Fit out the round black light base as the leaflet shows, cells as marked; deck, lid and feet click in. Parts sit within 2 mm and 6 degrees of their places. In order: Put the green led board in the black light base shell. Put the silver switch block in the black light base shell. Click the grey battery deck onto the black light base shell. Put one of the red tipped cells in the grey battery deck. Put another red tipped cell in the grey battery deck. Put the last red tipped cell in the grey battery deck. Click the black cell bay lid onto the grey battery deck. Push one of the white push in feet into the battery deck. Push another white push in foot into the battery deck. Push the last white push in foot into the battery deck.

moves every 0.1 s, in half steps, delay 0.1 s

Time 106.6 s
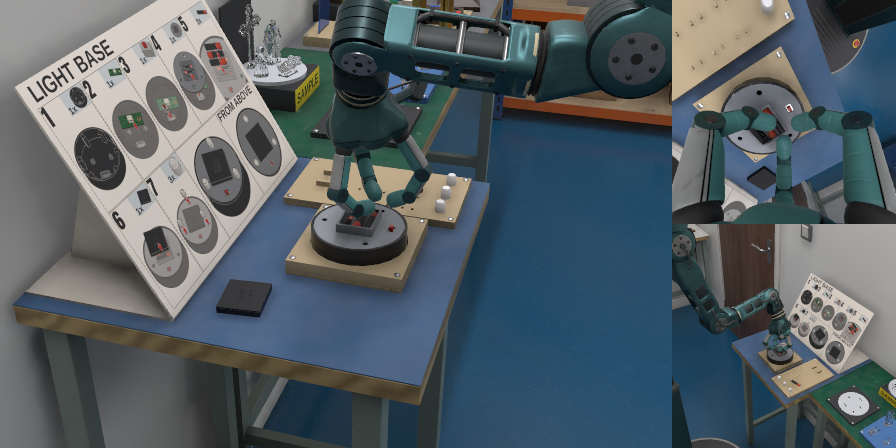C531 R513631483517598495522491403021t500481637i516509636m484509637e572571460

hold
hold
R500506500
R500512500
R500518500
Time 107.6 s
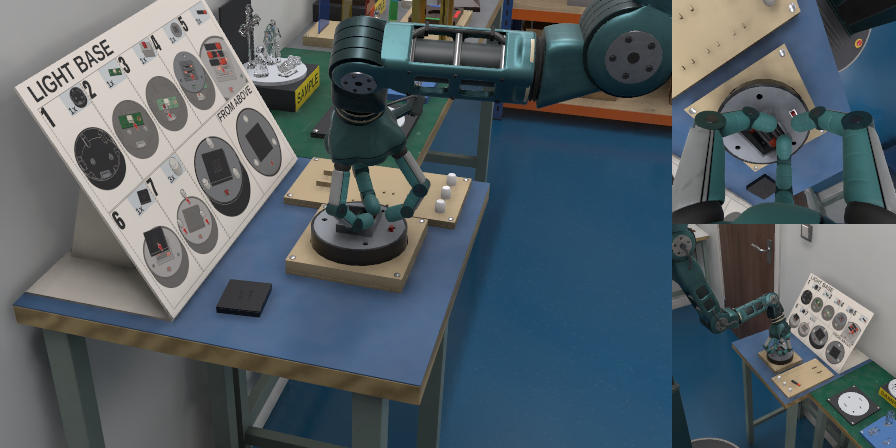C531 R512636483517598495523491403019t500482636i516509636m485509635e571571460

R502524500
R502526500
Rt500498502i498499499m500500502
Rt500500501i495497497m502499500
hold
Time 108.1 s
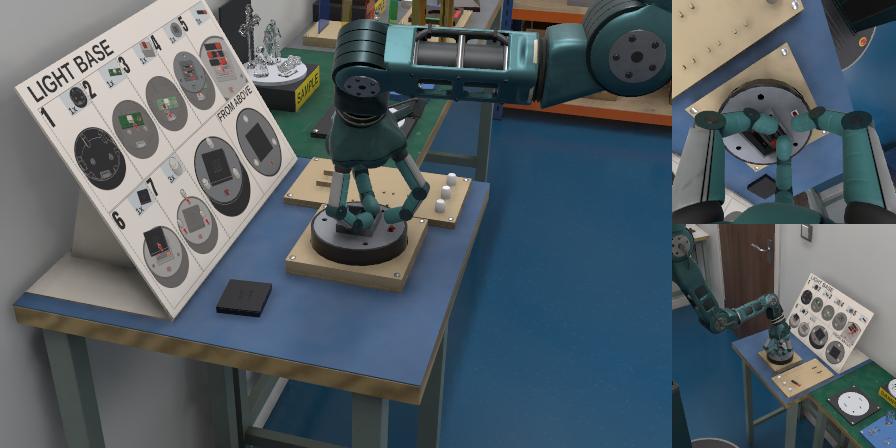C531 R512637484515599496523493403017t500484633i515509636m486508633e571571460

R504522499i497498498
R506514499
R506504499
R506488499
R504474499i501501501m500500502
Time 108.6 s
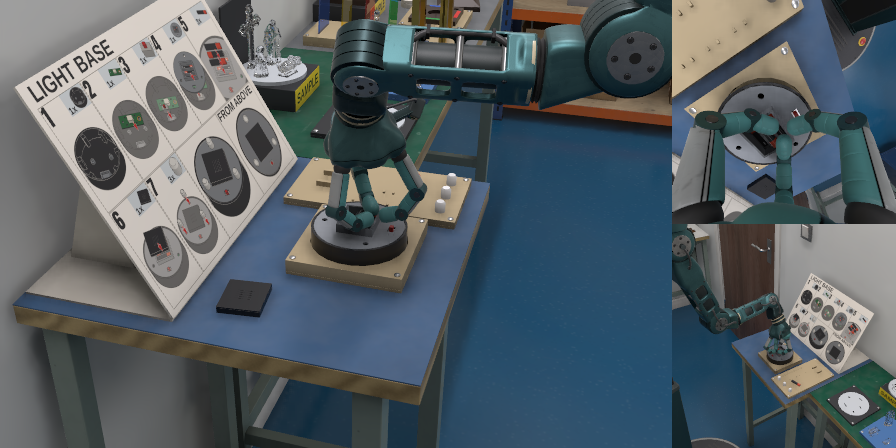C531 R512637483516599495523492403012t500484634i511506634m487507633e572571460

R502468500t500498502i505503503m497502503
R502472500
hold
hold
hold
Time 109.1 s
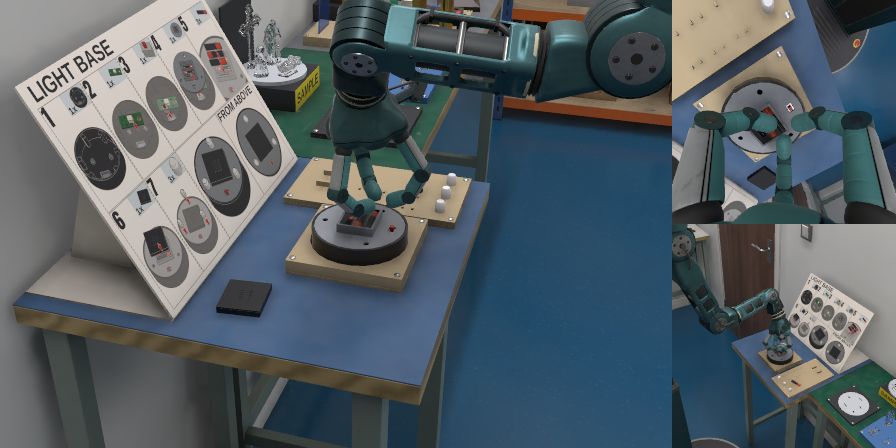C531 R512631483517598495523491403019t500482636i516509636m485509636e572571460

hold
hold
hold
R504496509500500502500t500498500i501501500m498501500
R507492519
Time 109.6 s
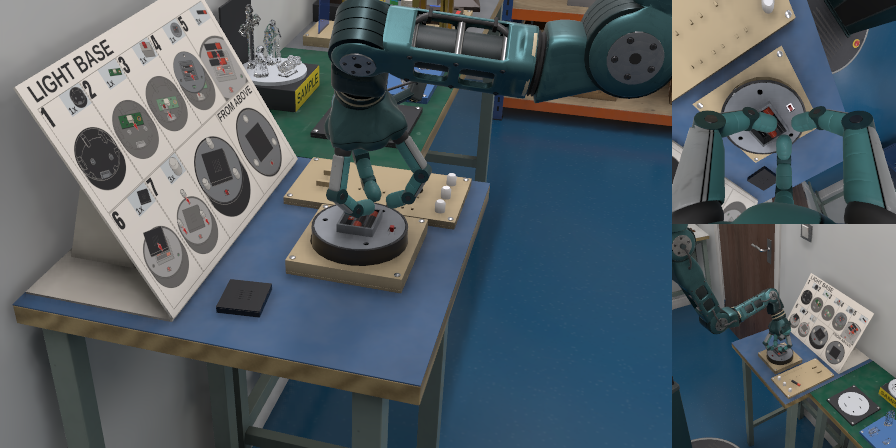C531 R512631483517598495523491403020t500482636i516509637m485509636e572571460

R513492536501500504500
R518494553501498506500
R527498572502498510500
R533500587503498512500
R535502596503498512500
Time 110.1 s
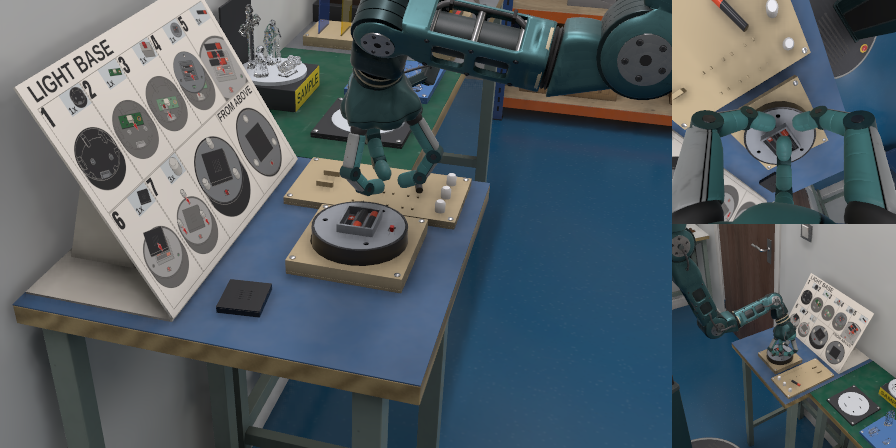C531 R517630496511599496524494403023t500480636i517510637m483510636e577572462

R536508598503498512500
R534512590505498511500
R530516577504498509500
R524520560504498507500
R516522547503498505500
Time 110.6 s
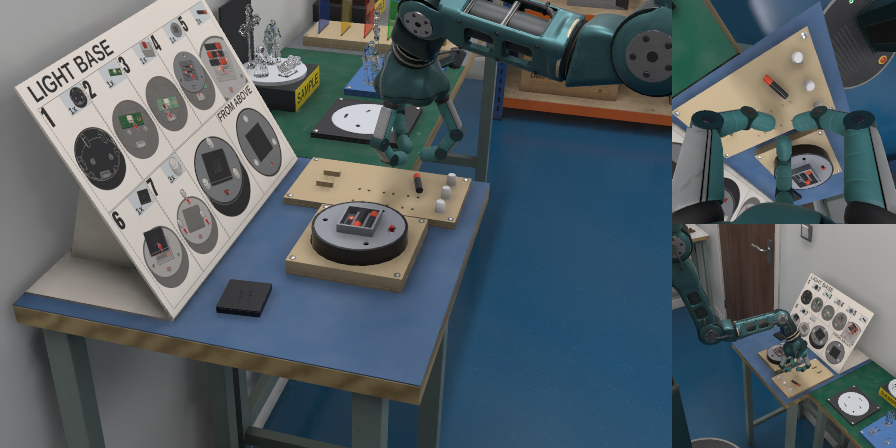C531 R525632519502600498526498403023t500480636i517510637m483510636e583573466

R510522530
R506518517
R501512506500500502500
R500504500
hold
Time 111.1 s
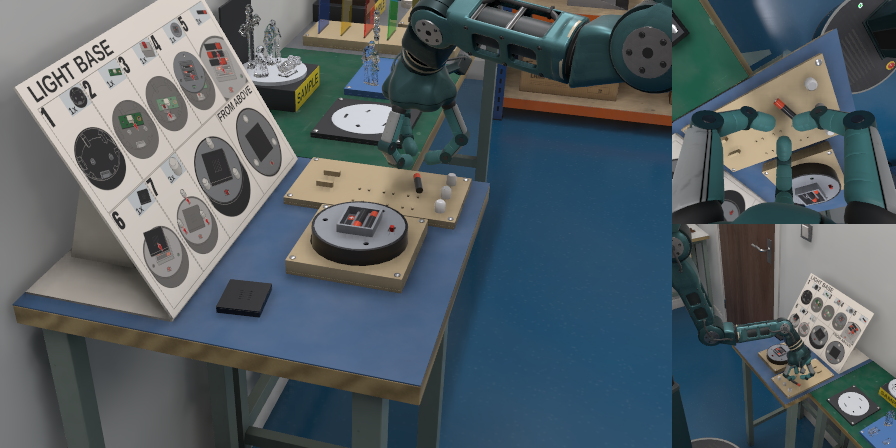C531 R527637525500600499527500404023t500480636i517510637m483510636e584573468

hold
hold
R500506500
R500514500
R500526500
R500532498501500498500
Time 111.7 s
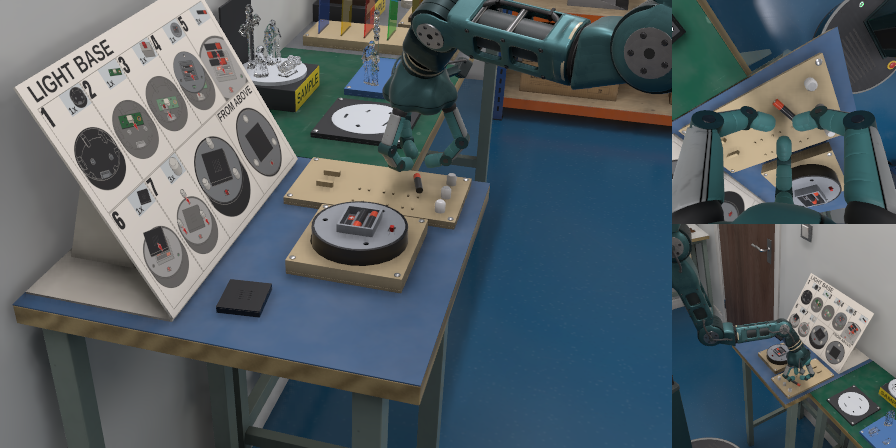C531 R527638524499600500527500404023t500480636i517510637m483510636e584573468

R500532498
R500526498
R500518500
R500512500
hold
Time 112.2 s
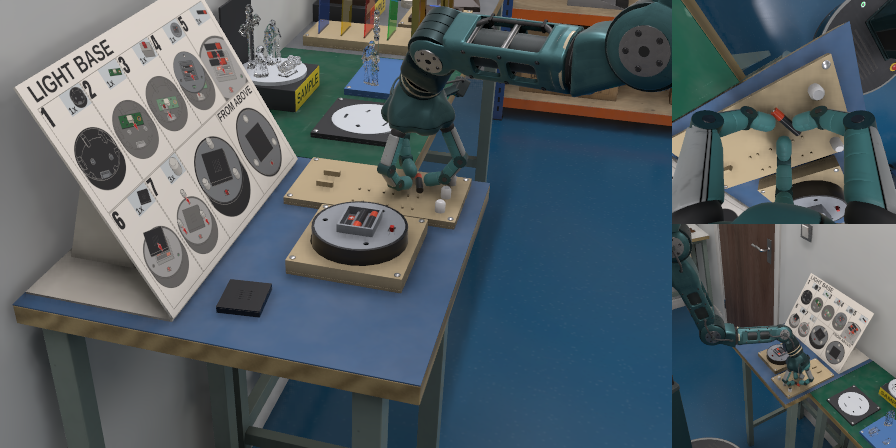C531 R527645524501600500527500404023t500480636i517510637m483510636e583573468

R500502500
hold
hold
Rt500505500i496497500m504498500
hold
Rt500505500i496497500m504498500
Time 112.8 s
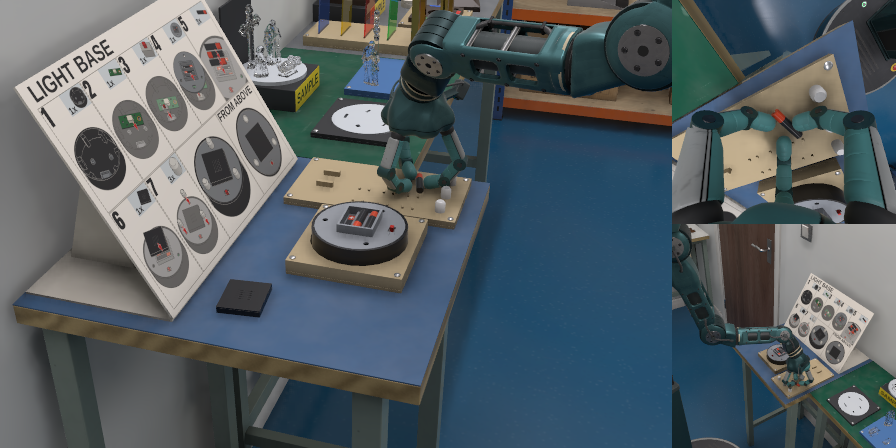C531 R527646524501600500527500404022t500481636i517510637m483510636e582573468

Rt500504500i495497499m504498500
Rt500504500i500500499m504498500
Rt500500499i498499498m501499499
Rt500501498i495497497m503498497
hold
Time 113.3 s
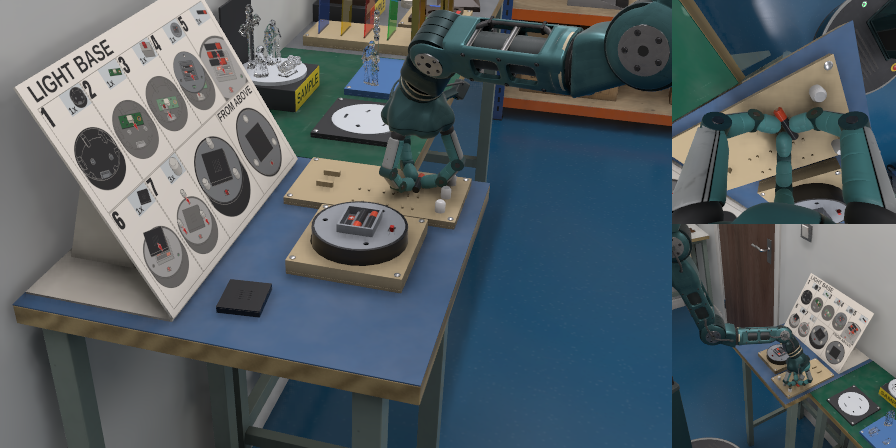C531 R527646524501600500527500404012t500487637i514508637m488507637e582573468

R500494500t500502498i494497497m504498497
R500482500
R496468491500502500500t500502499
R486456479500506500500
R472454456500510500500
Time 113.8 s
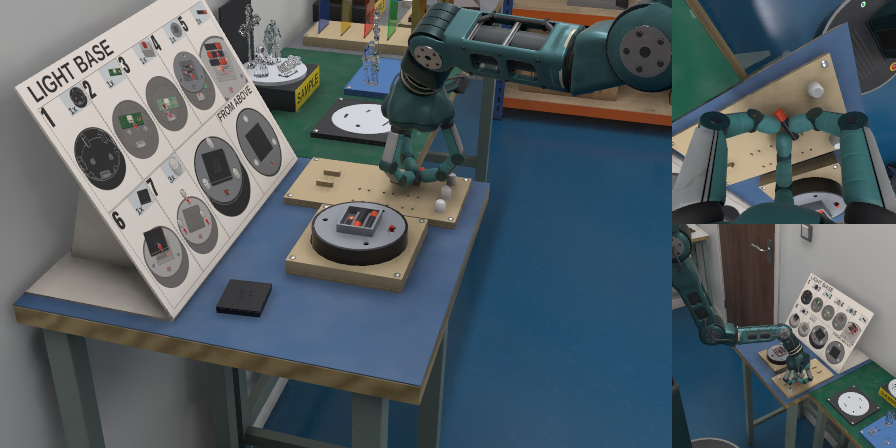C531 R526642524500600500526500404012t500486636i513508636m488507636e583573468

R456458433500514500500
R443468414500518500500
R436478405500522500500
R439488406500522500500
R443492415498518500500
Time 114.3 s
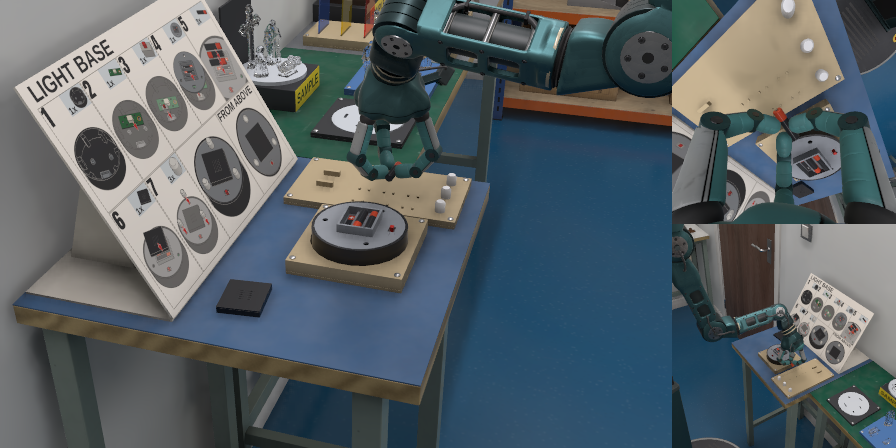C531 R515633506500600501513501401012t500487636i513508636m488507636e579573464

R452498428498516500500
R462502440498514499500
R470506456500510498500
R480506470500506500500
R490506484
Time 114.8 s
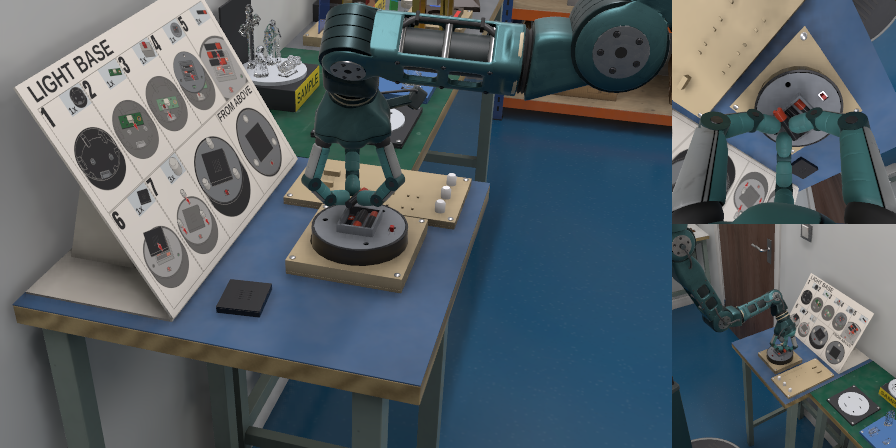C531 R504633489501600501499501400012t500487636i513508636m488507636e568570461

R496504493
R500502500498500500500
R500500500
hold
hold
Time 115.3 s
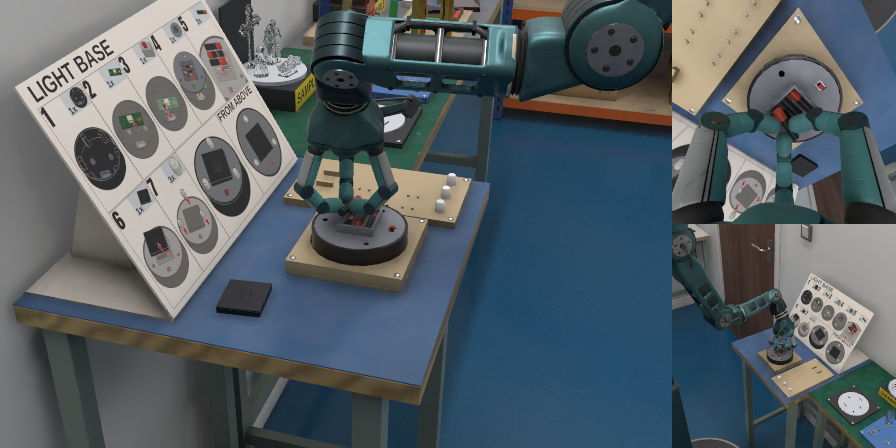C531 R502634487500600500498500400012t500487636i513508636m488507636e567569460

R500500500500494500500
R500500500500486500500
R500500500500474500500
R498500499500466500500
R498500499500470500500
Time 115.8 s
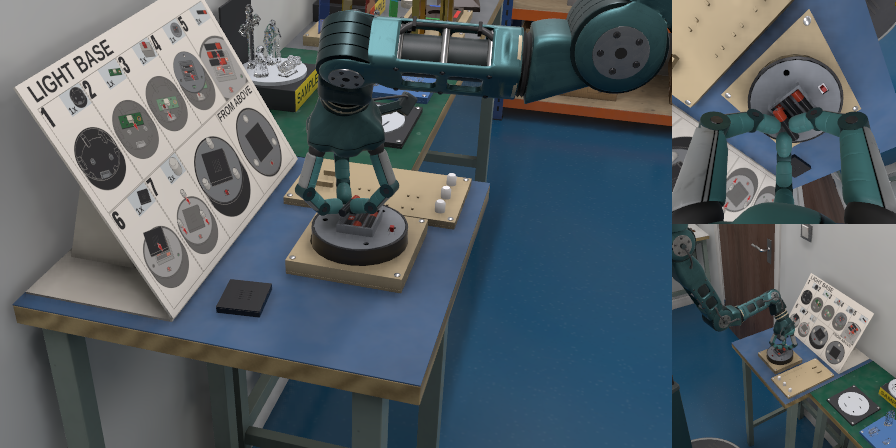C531 R502634486500600500511500401012t500487636i513508636m488507636e568570460

R500500498500480500500
R500500500498490500500
hold
hold
hold
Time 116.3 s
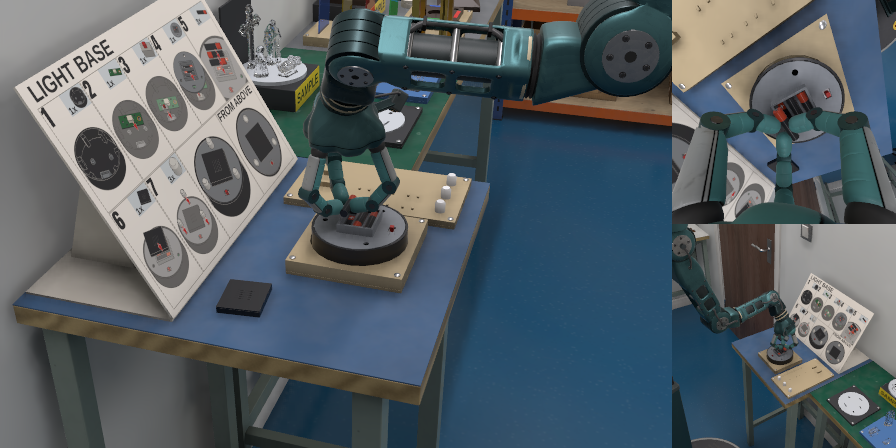C531 R502634486500600499523499403012t500487636i513508636m488507636e571571460

hold
R500502498
R500504498502500500500
R500506498
R500508500
R500508500500502502500
R500506500
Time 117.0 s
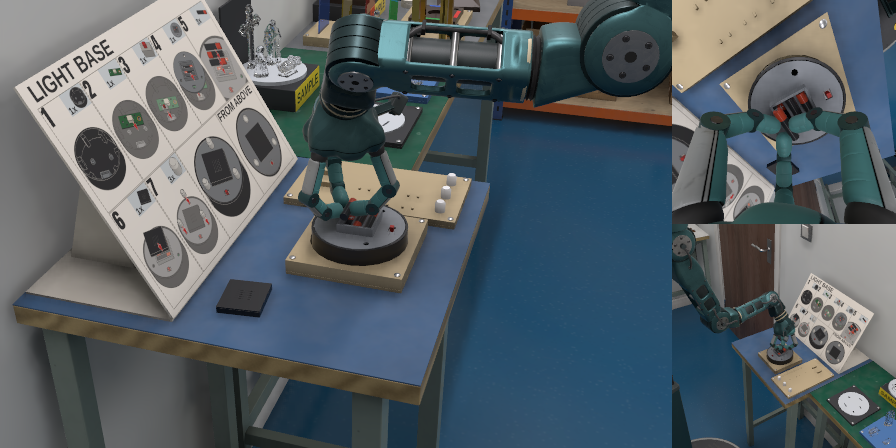C531 R502635486500600500523500403012t500487636i513508636m488507636e571571460

R502504500500500500500
hold
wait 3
Ri495497497m503498498
Rt500499499i498499498m500500499
Rt500496500i501501499m497502500
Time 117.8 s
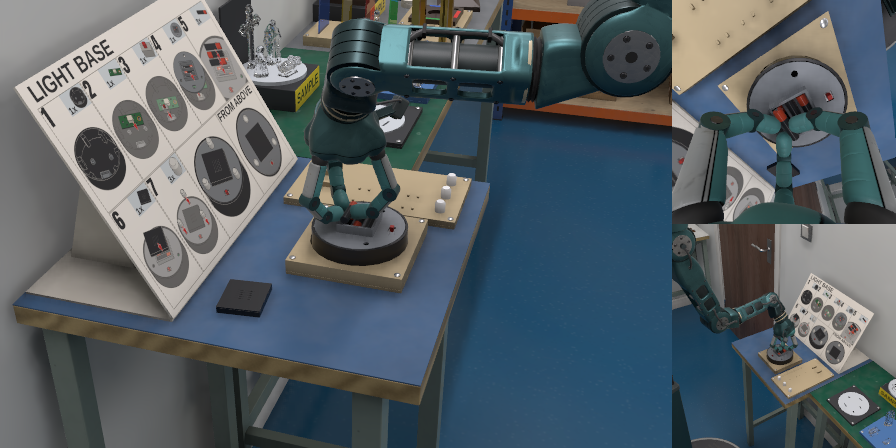C531 R502636486500600500523500403012t500487636i513508636m488507636e571571460

Rt500495501i503501500m496502501
Rt500496501m496502501
hold
R500496500
R500488500
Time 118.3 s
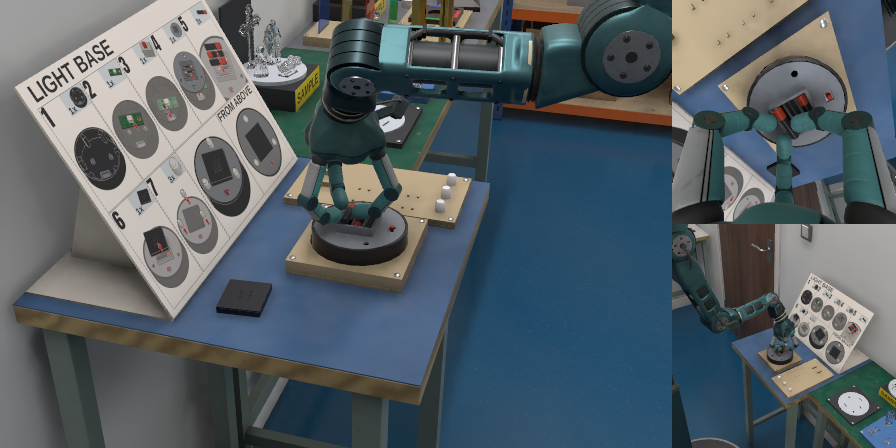C531 R502636486500600500523500403020t500481636i516509636m484509637e571571460

R504484499499500494500
R510482498497498486500
R514486497493498479500
R516498498492498477500
R512510499495498481500
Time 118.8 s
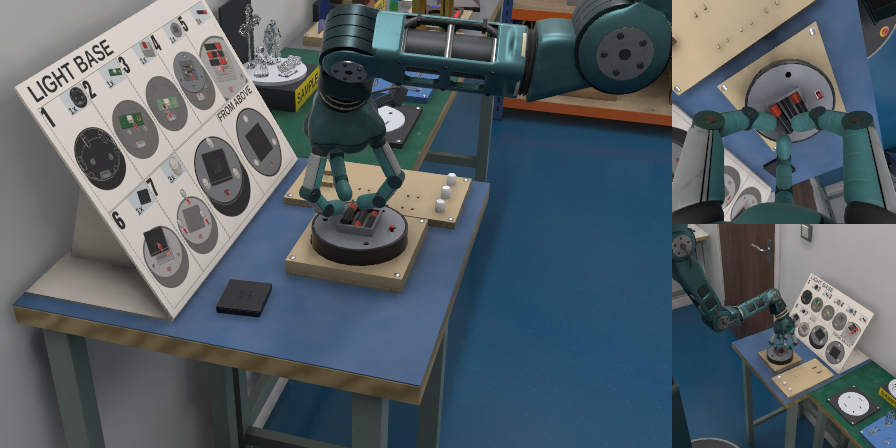C531 R504632486508600498524496403021t500481637i516509636m484509637e568570460

R506520499
R501524498
R502526500
R504526499t500500501
R504524499
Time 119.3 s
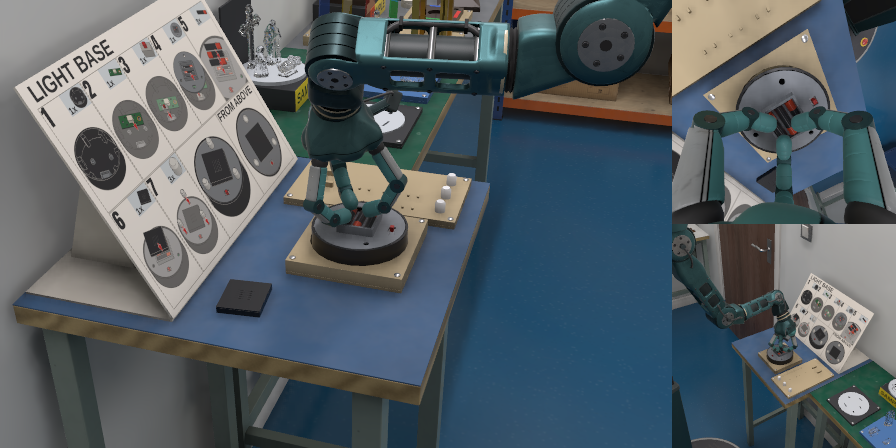C531 R505636485516599496524492403020t500482635i516509636m485509635e565568461

R503526497t500499503
Rt500498503i499500500
Rt500499501i497498498m501499501
Rt500500501i496497498m502499501
R504518499m502499501
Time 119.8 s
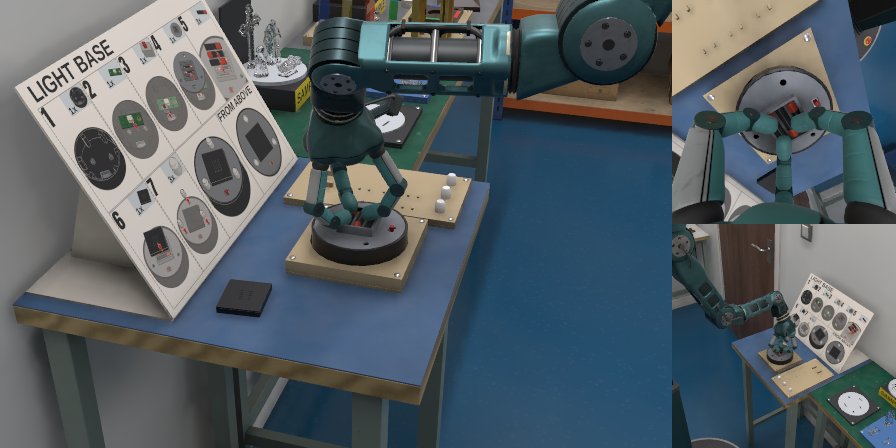C531 R505637485515599496524493403018t500483634i515509636m485509633e565568461

R504508499i498499499m502499501
R504496499
R504482499
R502470500t500501501
R502470500t500498502i504502503m497502503
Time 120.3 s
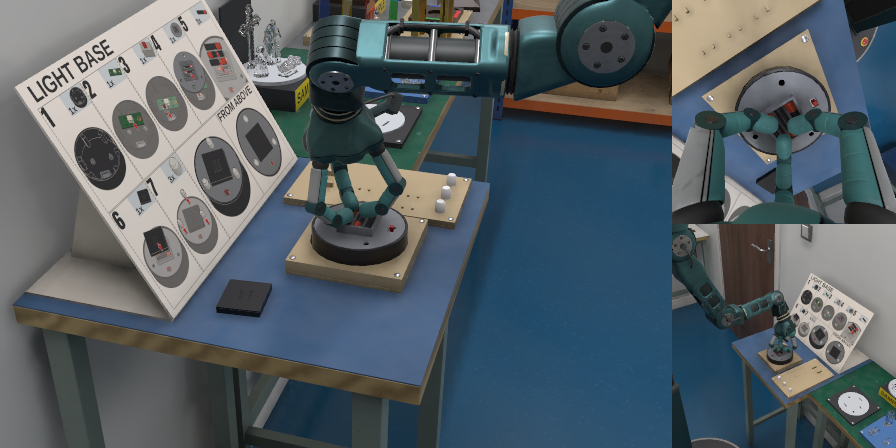C531 R506635485516599496524492403014t500483635i512507634m487507634e565569461

R502480500i504502502
hold
hold
hold
hold
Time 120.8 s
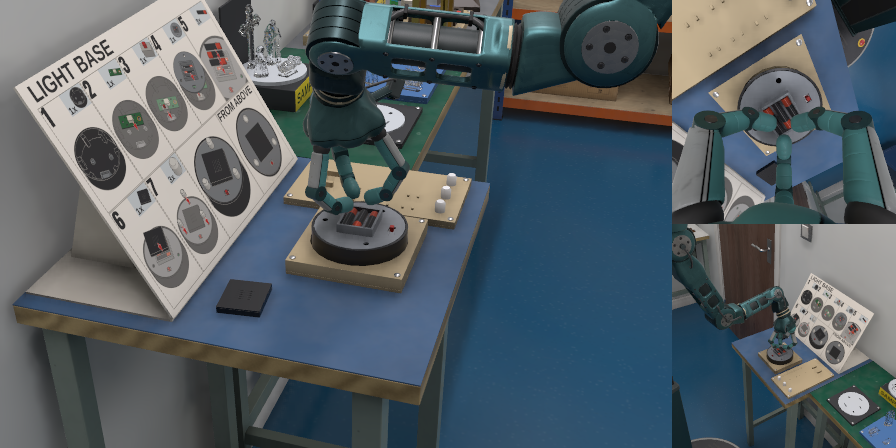C531 R506631485516599496524492403020t500482637i515509636m484509637e566569461

hold
Rt500493506i506504506m494504506
Rt500474515i524514516m476514516
Rt500452517i541524518m460523517
Rt500451511i547527510m453527510
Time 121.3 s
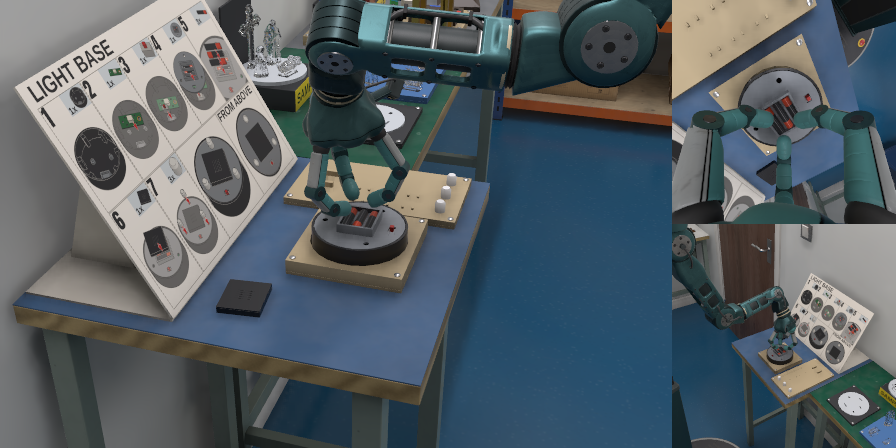C531 R506631485516599496524492403037t500473644i523513644m477513644e566569461

Rt500464501i533519501m467519501
Rt500482498
Rt500489497i509505497m492505497
Rt500494499i505503499
hold
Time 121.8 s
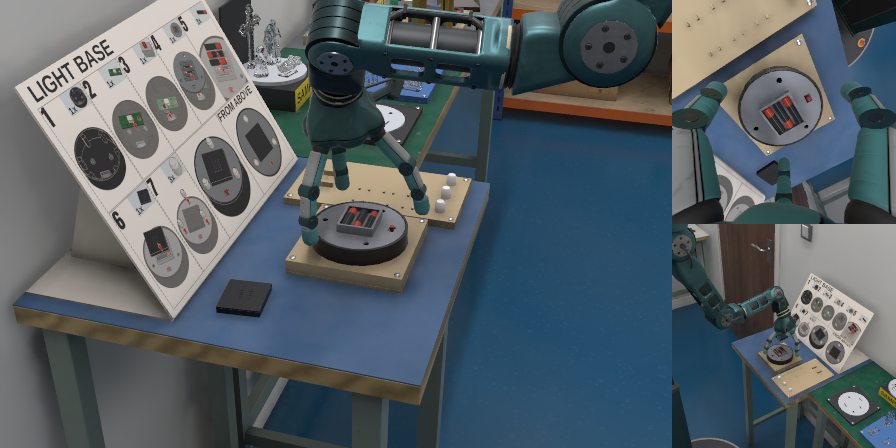C531 R506631485516599496524492403145t500419653i570540653m430540653e566569461

hold
R497498497t500506500i497498500m503498500
R494494493498498500500t500513500i492496500m508496500
R487494489499494502500i490494500m511494500
R482494486499490502500t500509500i491495500m510494500
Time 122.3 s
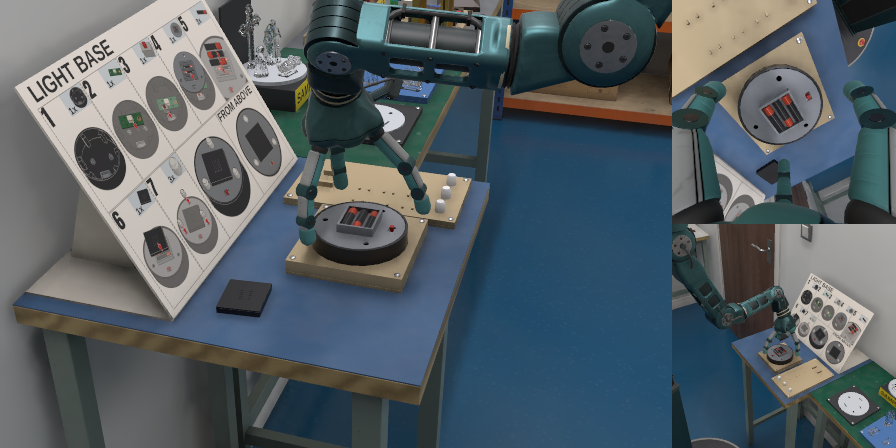C531 R505631485516599496524492403142t500422653i569540653m431540653e565569461

R476496479499486504500t500505500i491495500m510494500
R471496476499482504500t500505500i491495500m510494500
R465500470500480506500t500505500i491495500m510494500
R458500465498478507500t500506500i491495500m510494500
R453502461498474509500t500507500i491495500m510494500
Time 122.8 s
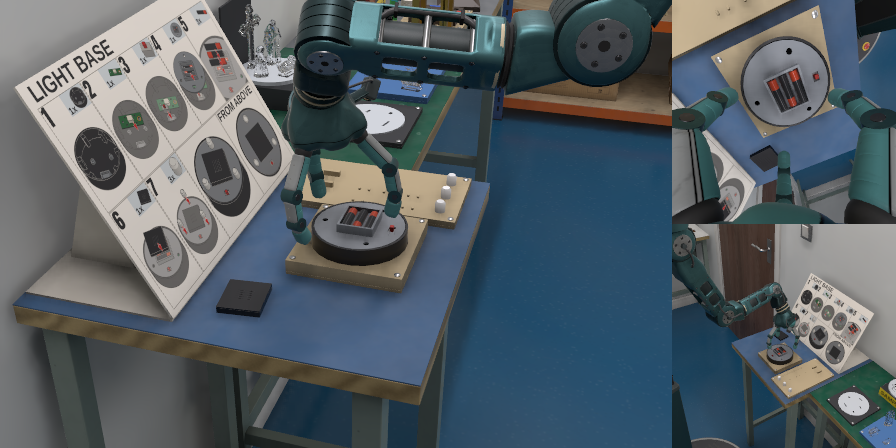C531 R499630479513599497537492408110t500434653i555532653m447530653e563568459

R448502460498472509500t500508500i490494500m510494500
R448506458500470508500t500508500i490494500m509495500
R448506458500470508500t500508500i491495500m504498500
R452510459500472508500t500508500i496498500m503498500
R455510462500476508500t500508500i497498500
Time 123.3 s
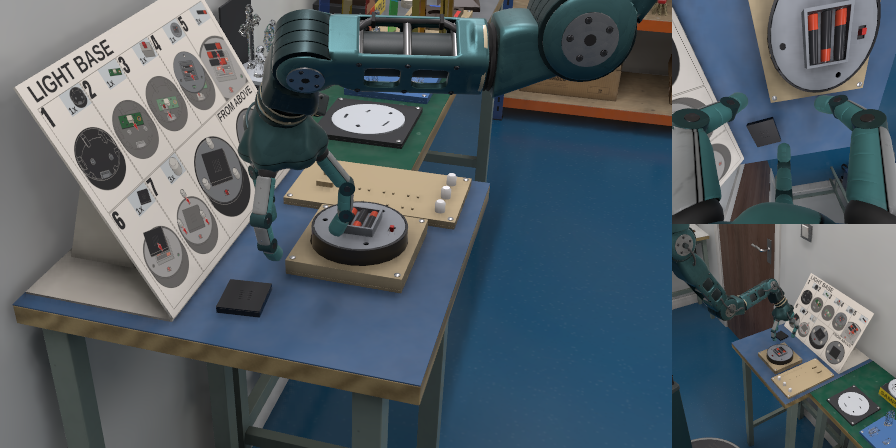C531 R486631469507600499559495420082t500445653i541524653m461523653e557565456

R462512466500478508500t500500499i498499499m502499499
R466514472500480506500t500503499i492495499m508496499
R471518476500484506500t500505500i499499500m501500500
R475516482501486504500t500505500
R484518487501490504500t500501500i501501500m498501500
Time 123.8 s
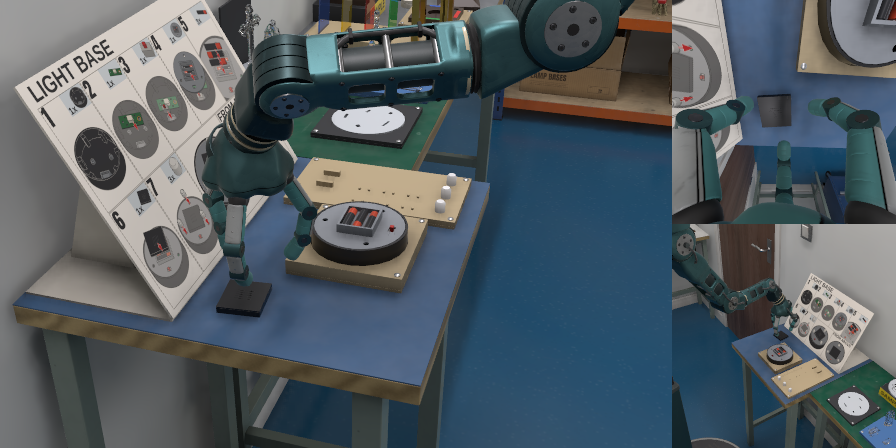C531 R476634461502600500574499432068t500453652i535520652m465520652e552561453

R489516490500494502500t500502500i502501500m498501500
R497516495
R497510497500498502500t500502500
R498506500
hold
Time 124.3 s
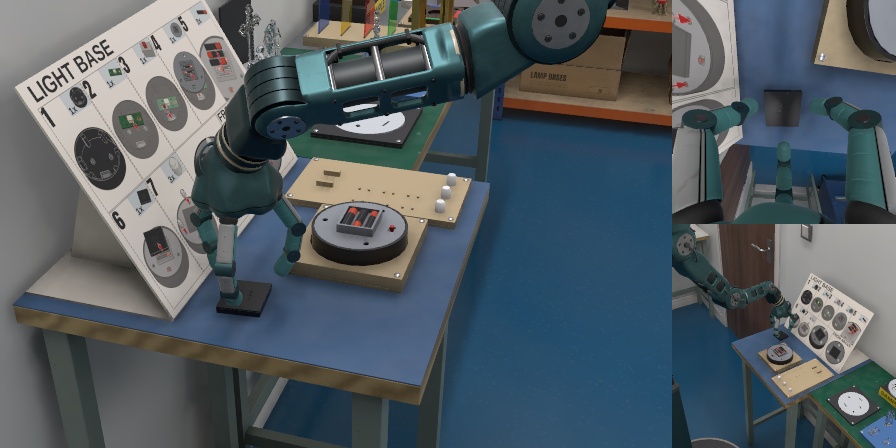C531 R473638459500600500577500437070t500457652i537522652m463522652e549559452

hold
hold
hold
R500504500500502500500
R500510500498504499500
R498516500
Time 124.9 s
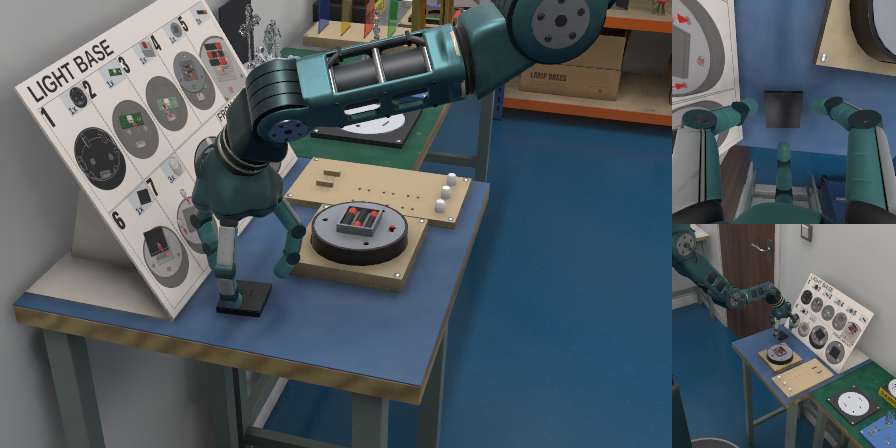C531 R473639459500600500577500436070t500457652i538522652m463522652e549559452

R499520502500504500500
R500522500
R500520498
R500516500
R500510500
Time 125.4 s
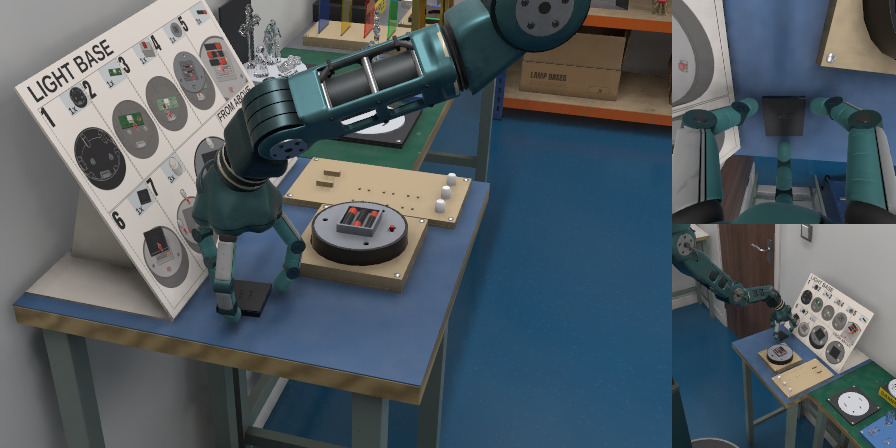C531 R473644459500600500576500434070t500457652i538522652m463522652e545556452

hold
hold
Rt500503500i498499500m502499500
Rt500505500i496498500m504498500
Rt500505500
Rt500505500i496498500m504498500
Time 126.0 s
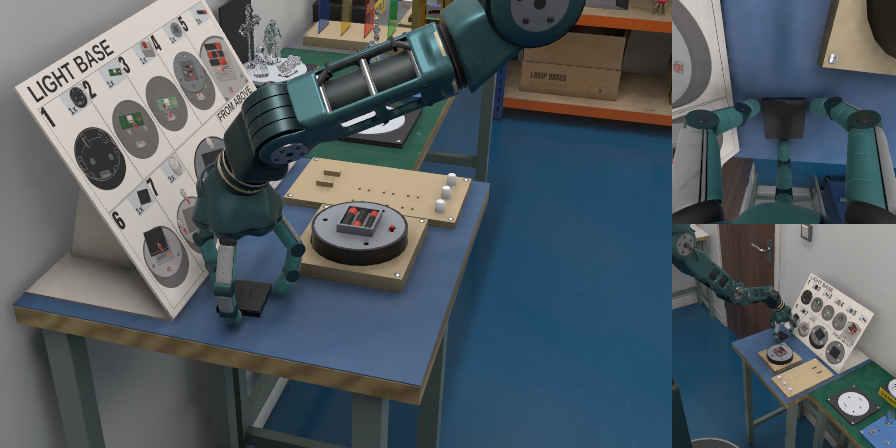C531 R473645459500600500576500435065t500460653i536521652m465520652e544555452

Rt500505500i496498500m504498500
Ri496498500m504498500
Rt500501500i499499500m501500500
Rt500502499i496498499m502499499
R500500500
R498490500t500504499i495497499m503498499
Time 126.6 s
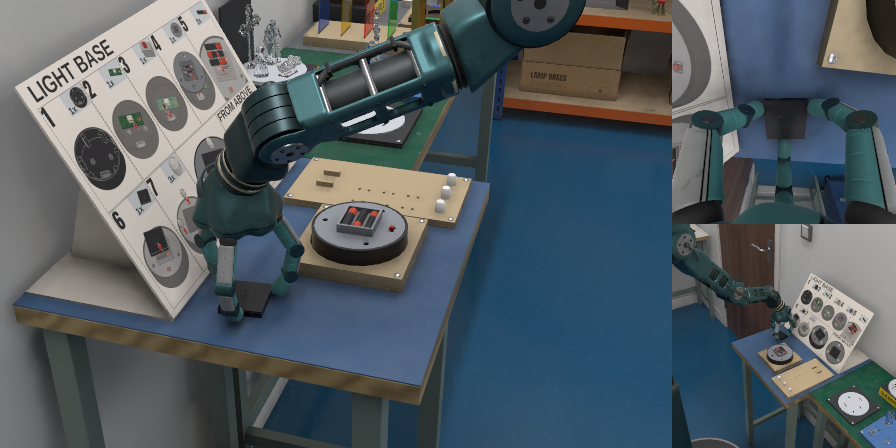C531 R473645459500600500576500434058t500464652i534520652m469518652e544555452

R500476502
R510458508m502499500
R525446516502502501500
R548442533505504503500
R570448548507506504500
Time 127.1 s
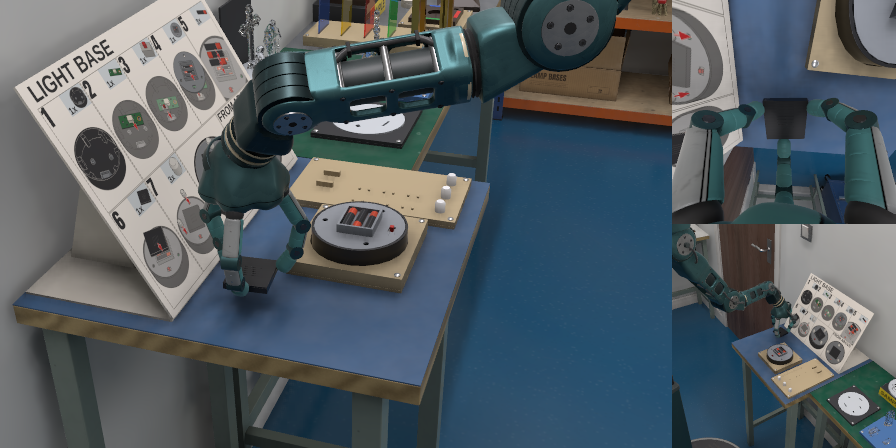C531 R475636461499600501575501434057t500465652i534520652m469518652e552561453

R586460561509506504500
R591470565509508504500
R589482564509508504500
R578492556509506504500
R563500546507506504500
